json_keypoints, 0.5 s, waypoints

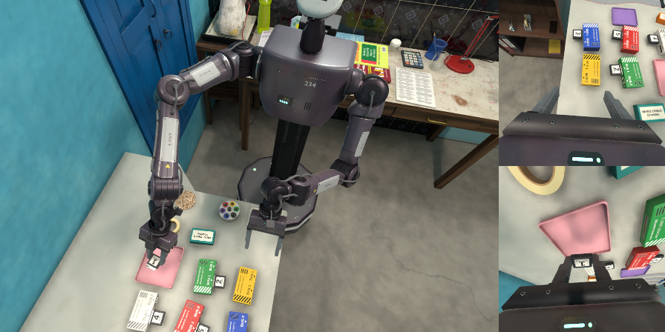R 741 -282 74, 50 -5 -87, 9 100 0, 39. L 608 39 126, 58 6 -81, 10 -99 -1, 86. Camera 875 63 1004, -52 -16 -84, -33 94 3
{"right": {"points": [680.7, -276.1, 177.4, 737.8, -310.9, 73.6, 743.3, -252.5, 73.6]}, "left": {"points": [537.9, 31.9, 223.0, 613.0, -13.4, 125.4, 602.3, 92.3, 125.9]}}

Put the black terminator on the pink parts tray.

{"right": {"points": [680.9, -276.0, 177.2, 738.5, -306.0, 73.4, 743.1, -257.2, 73.4]}, "left": {"points": [505.9, 43.3, 235.3, 580.7, -1.5, 137.2, 569.7, 104.2, 138.1]}}
